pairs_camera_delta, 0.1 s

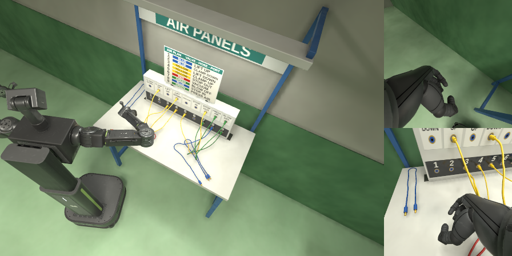R -484 -106 1582, -58 16 80, 78 -15 60, 14, tips 14 21 91, 14 58 92, 5 37 62, -8 34 55, -18 33 50. L -1136 -197 1435, 54 45 71, 61 36 -70, 14, tips 14 -21 90, 14 -58 91, 5 -37 62, -8 -34 56, -18 -33 50. Base. Camera 2212, 10 -58 -81

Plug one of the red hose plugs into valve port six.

R: position x=-44 y=+44 z=+11 rotation rx=+7.0 ry=-4.6 rz=-16.2 thumb thumb_x=+0 thumb_y=-1 thumb_z=+0 index index_x=+0 index_y=+0 index_z=+0 middle middle_x=+0 middle_y=+0 middle_z=+0 ring ring_x=+0 ring_y=+0 ring_z=+0 little little_x=+0 little_y=+0 little_z=+0 | L: position x=+0 y=+0 z=+0 grip=+1 thumb thumb_x=+0 thumb_y=+1 thumb_z=+1 index index_x=+0 index_y=-1 index_z=+0 middle middle_x=+0 middle_y=+0 middle_z=+0 ring ring_x=+0 ring_y=+0 ring_z=+0 little little_x=+0 little_y=+0 little_z=+0 | base forward=+0 left=+0 turn_left=+0.0
